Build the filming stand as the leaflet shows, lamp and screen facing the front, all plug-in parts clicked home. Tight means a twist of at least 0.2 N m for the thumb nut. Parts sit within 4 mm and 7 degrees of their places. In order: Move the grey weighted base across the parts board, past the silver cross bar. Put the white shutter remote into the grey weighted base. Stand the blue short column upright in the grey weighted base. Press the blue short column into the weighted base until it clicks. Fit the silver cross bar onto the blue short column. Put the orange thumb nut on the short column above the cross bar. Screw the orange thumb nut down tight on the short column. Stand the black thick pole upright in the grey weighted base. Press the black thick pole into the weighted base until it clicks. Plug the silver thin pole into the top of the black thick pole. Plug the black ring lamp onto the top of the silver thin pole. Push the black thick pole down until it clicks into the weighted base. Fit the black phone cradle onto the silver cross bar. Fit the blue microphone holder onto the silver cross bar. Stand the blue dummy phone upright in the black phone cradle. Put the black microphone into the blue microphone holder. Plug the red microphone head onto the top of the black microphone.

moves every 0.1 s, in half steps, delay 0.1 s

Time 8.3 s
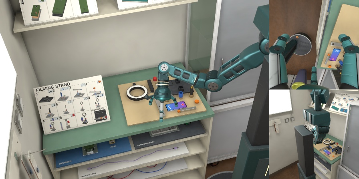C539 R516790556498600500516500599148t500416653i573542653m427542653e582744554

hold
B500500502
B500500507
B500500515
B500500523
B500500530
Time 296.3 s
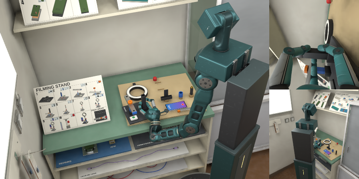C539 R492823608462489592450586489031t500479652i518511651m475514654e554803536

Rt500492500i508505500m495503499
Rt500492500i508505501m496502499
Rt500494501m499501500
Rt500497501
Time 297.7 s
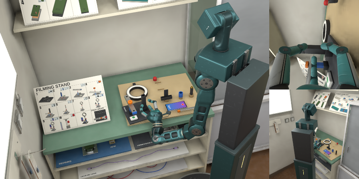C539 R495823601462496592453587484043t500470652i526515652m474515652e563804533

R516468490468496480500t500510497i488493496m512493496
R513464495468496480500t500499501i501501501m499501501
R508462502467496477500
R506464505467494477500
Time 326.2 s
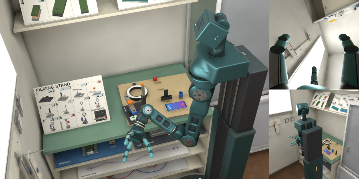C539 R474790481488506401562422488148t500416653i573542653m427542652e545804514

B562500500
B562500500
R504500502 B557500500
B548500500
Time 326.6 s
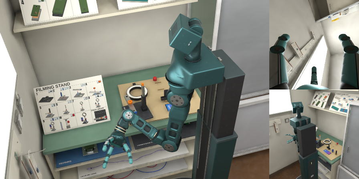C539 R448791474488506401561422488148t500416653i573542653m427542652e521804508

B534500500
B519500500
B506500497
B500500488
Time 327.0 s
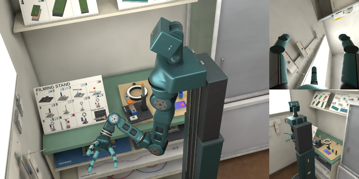C539 R433792470488506401561422488148t500416653i573542653m427542652e506804504

B499500474
R498500502 B500500459
B500500447
B500500436
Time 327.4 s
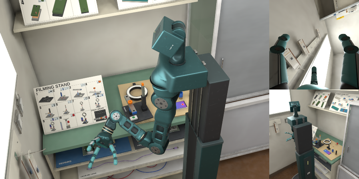C539 R432791477482506402561422484148t500416653i573542653m427542652e506804506

B500500428
B500500423
B500500420
R498500501 B500500420
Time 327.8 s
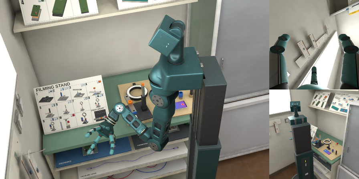C539 R428791498463506407557422473148t500416653i573542653m427542652e507804511

R498500501 B500500422
B500500428
B500500435
B500500446
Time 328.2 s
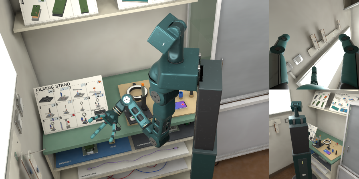C539 R429791522444506418549422461148t500416653i573542653m427542652e509804517

B500500457
R499500498 B500500471
B500500485
R499500496
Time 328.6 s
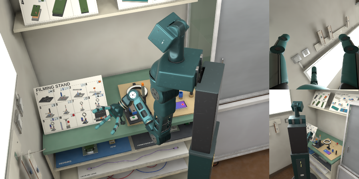C539 R432791535433506426544422455148t500416653i573542653m427542652e510804521

hold
hold
hold
hold
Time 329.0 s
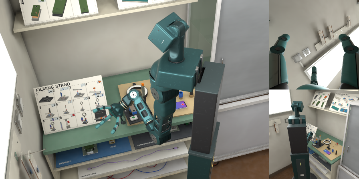C539 R432791535433506426543422454148t500416653i573542653m427542652e511804520

R502502509502504496500
R504504520506508492500
R506506536511514486500
R509510549513520481500
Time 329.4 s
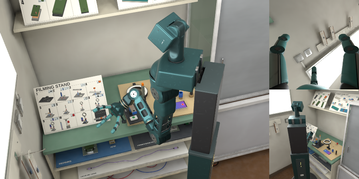C539 R433792538431510429539422451148t500416653i573542653m427542652e510804521

R511512558515524477500
R515510563517526476500
R516508567517526476500
R517508569515528477500
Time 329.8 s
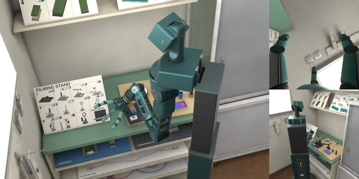C539 R435794550423529444517424437148t500416653i573542653m427542652e509803525

R520506572516528479500
R523506572519530479500
R524506573519530479500
R524506573519528479500
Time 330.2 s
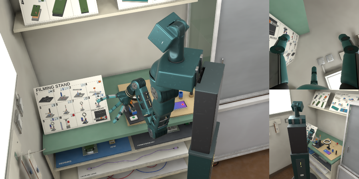C539 R439796566419547465492431428148t500416653i573542653m427542652e507802530

R525504575519528479500
R527504574516530479500
R525506572515530477500
R526506569515530477500
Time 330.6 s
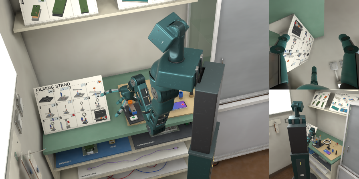C539 R445798582422561488467443424148t500416653i573542653m427542652e505800535

R524506568514530476500
R523508566511530476500
R518510566509530477500
R514512568508532475500
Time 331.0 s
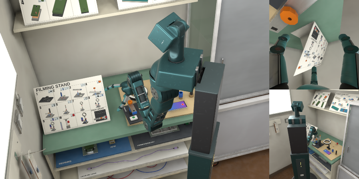C539 R450800597433574509444457429148t500416653i573542653m427542652e501798539

R507514569505530475500
R501514574504530473500
R492518584501528473500
R486520594500522472500
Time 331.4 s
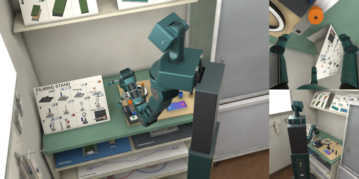C539 R452803612451584524423472442148t500416653i573542653m427542652e494794546

R484522601496514473500
R488522605494508474500
R498526608493498475500
R512530604489492478500
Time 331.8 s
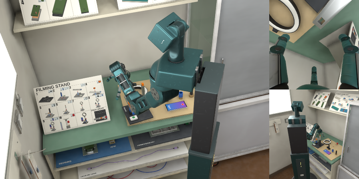C539 R449808633470592524414485450148t500416653i573542653m427542652e485783559

R535536593485486479500
R556542581485482479500
R572548560485482479500
R583552541486482480500
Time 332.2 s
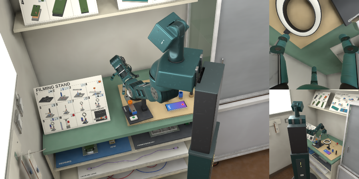C539 R457816651484598512419493442148t500416653i573542653m427542652e482768574

R587554522488484482500
R583554510489486480500
R564542502492490484500
R543528499494494489500
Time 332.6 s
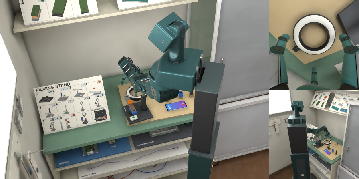C539 R475827655497600501425498434148t500416653i573542653m427542652e487761581

R523514499
hold
hold
hold
